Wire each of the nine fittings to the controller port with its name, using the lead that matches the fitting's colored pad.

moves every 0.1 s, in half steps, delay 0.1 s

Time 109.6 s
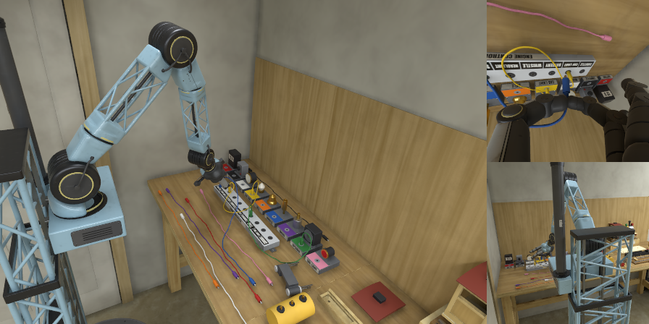C529 R482704576527576559431473567000t500489659i530597675m500507662r470606671e446540507

R535508481483474474500t500525480m500462465r500502499
R543516483483474474500i500498501
R551526485485476476500
R555538492489484485500
R553548502494494492500
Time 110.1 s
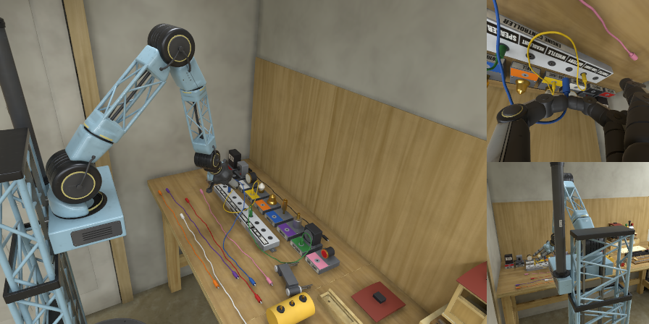C529 R493708572531578555414498551000t500489659i530595676m500507662r470608670e447544513

R543546508
R530540513
R517522508e521524505
Rt500522483i500497501m500465470r500499501e511510498
Rt500519486i500493503m500469475r500496503
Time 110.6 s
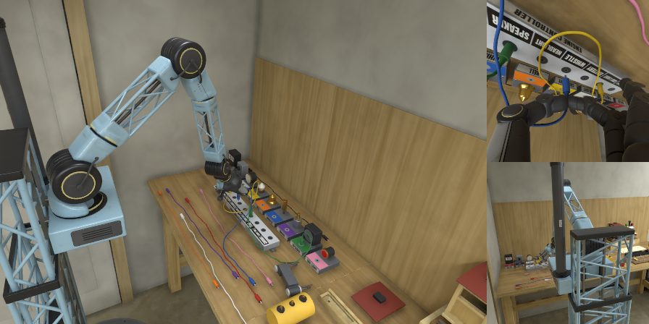C529 R502717574531578554414500550000t500489659i530595676m500507662r470608670e454552516

Rt500516489i500492503m500473480r500495503
Rt500513491i500495502m500478484r500497502
R500500500i500501500m500478485r500501500
R501510504i500504498
R501524513i500505498r500502498
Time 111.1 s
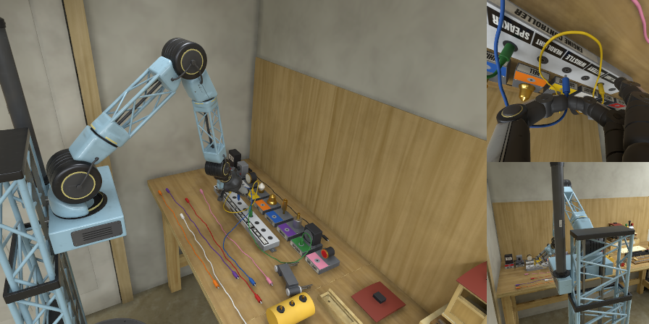C529 R502717574532578554414500550000t500489659i530589679m500507662r470605672e454553517

R503530515
R503522513r500503498
R506512510i500502499r500505497
R508512510
R507514506
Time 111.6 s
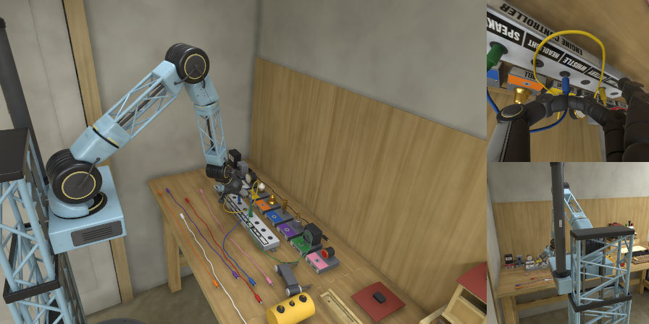C529 R503723577532578554414500550000t500489659i530594677m500507662r470604673e456558521

R502512498
R500510492t500512492i500501499m500480486r500502499
Rt500510494i500505498m500483489r500504497
Rt500508495i500509496m500485491r500506496
Rt500509494i500511495m500485490r500506495
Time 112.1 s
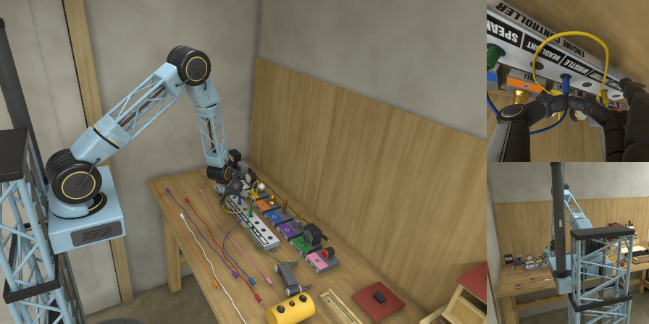C529 R503724577532578554414500550000t500489659i530597675m500507662r470609670e456559521

Ri500509495m500484490r500504497
R500506498497500503500t500510494i500507495m500483489r500503498
R502504498486500509500i500505497r500499500
R504504499474500517500i500504498m500482488r500499500
R506502501465500521500m500483489r500501499
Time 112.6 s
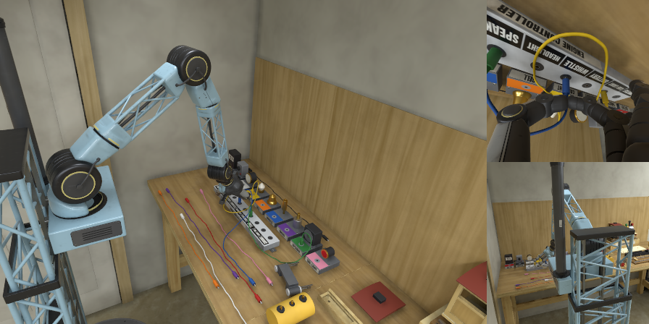C529 R503724577529582549414500550000t500489658i530610668m500507662r470613667e456557519

R506504499465500519500t500507496i500501499m500487492r500499500
R505510497476500513500t500505498i500502498m500491495r500501500
R502518498t500505497i500503497m500490494r500501499
R500526498i500504497m500489494
R498532498t500506497r500502498
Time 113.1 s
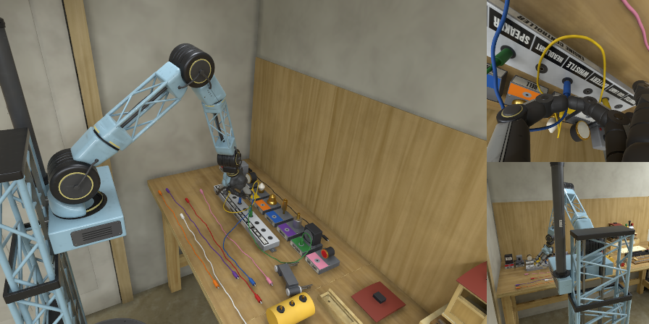C529 R504725577520592533413500550000t500489658i530613666m500507661r470614666e461557513

R498530498r500501499
R498520498t500505499m500490496r500501499
R500510498m500489496
R500500498t500506498m500488495
R500492498m500487494
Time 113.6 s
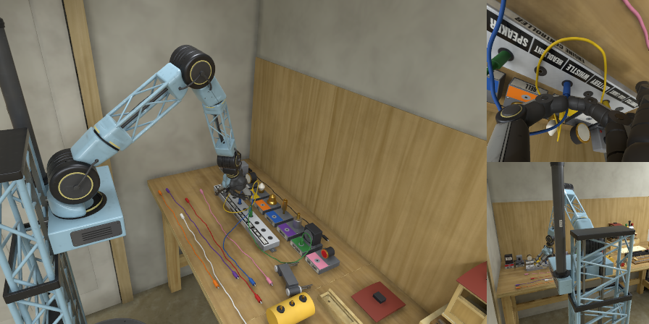C529 R504726577519592533414500550000t500489657i530615665m500508661r470615664e461558513

R500490498t500507497r500500501
R500494500m500487493
Rt500508496i500498501m500486492r500498502
Rt500508495i500497502m500485491r500500499
Rt500509495i500496503m500485490
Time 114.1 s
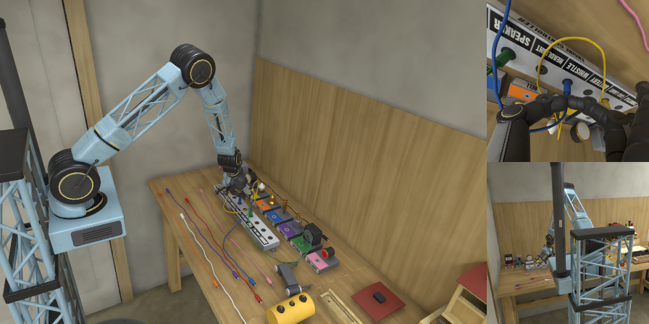C529 R504725577519593532414500550000t500489659i530614665m500507662r470615665e461557512

Rm500484489r500500499
Rt500507495i500500501m500487491r500501500
R500502500t500500497i500506495m500498494r500504497
Rt500493499i500511491m500508497r500508494
Rt500491500i500511491m500511498
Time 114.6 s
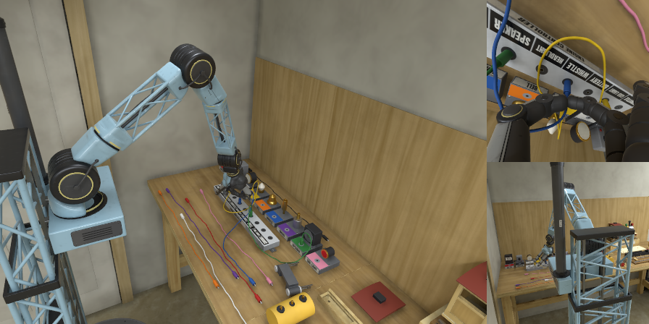C529 R504725577519593533414500550000t500488658i530614665m500507661r470618663e461557512

Rt500490500m500511500r500505496
R498498500t500495500i500504497m500506501r500504496
R497486495t500498500
R494464490
R493440484
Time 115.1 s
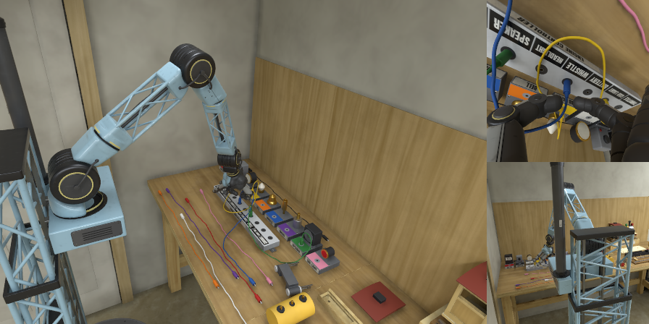C529 R504723576519593532414500550015t500479658i530625657m500518660r470624658e460554510

R491422484
R491408486
R492400488
R498412471498498500500
R506436446492498500500
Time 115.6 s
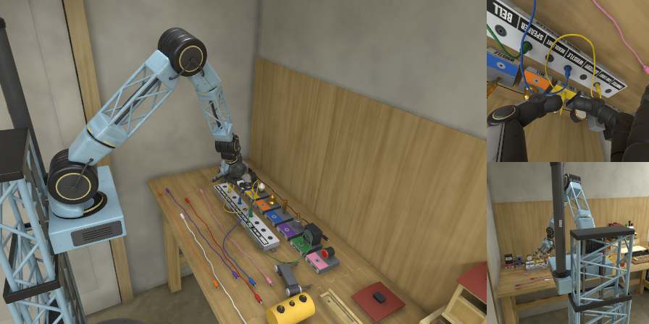C529 R502702573520593533413501550016t500479658i530625657m500518660r470624657e453540494

R514470419484494498500
R517498406476488499500
R516516405469482499500
R514522411467482499500
R513522417466480498500
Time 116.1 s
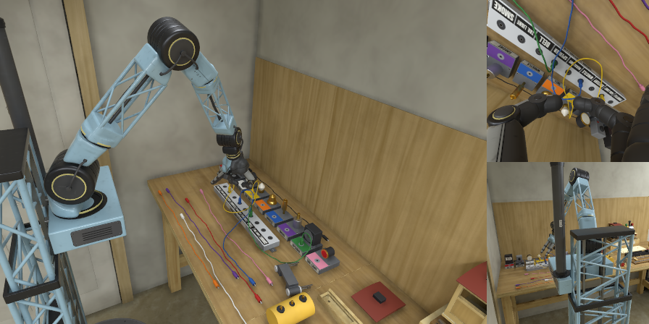C529 R505697552519597517409510540016t500479658i530625657m500518660r470624657e453537484

R512520423465480500500
R512518429467480503500
R514518431467480503500
R511518435467478503500
R510518439467478503500
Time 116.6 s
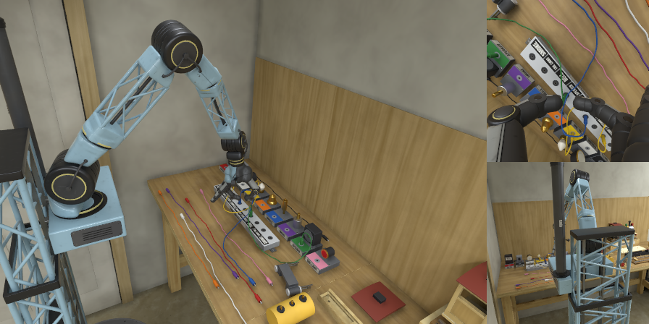C529 R508702532517598493404518519016t500479658i530625657m500518660r470624657e455539485

R510518439467480503500
R510516437466480505500
R510516439466480505500
R510518439466480505500
R509518441466482507500
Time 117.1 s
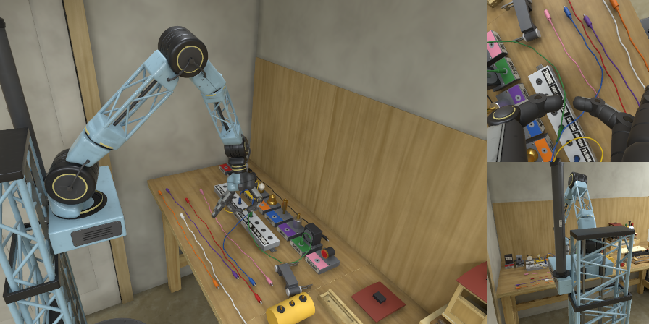C529 R510706516517594469401516496016t500479658i530625657m500518660r470624657e459544490

R510516439466482507500
R510516437465482508500
R511518435465484508500
R511520435465484510500
R511522433465486510500
